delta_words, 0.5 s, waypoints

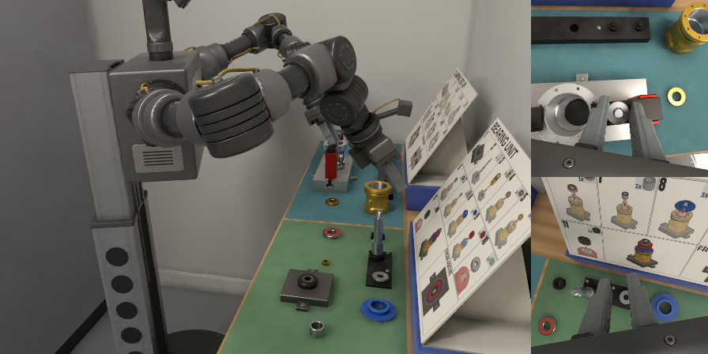R 245 364 847, 53 84 10, 19 0 -98, 19. L 199 452 1416, 43 87 -24, -50 0 -87, 23. Base. Camera 608, -1 37 93, 100 4 0

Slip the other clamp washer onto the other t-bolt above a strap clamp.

R right 0 L left 2 up 9 away 1 open 11
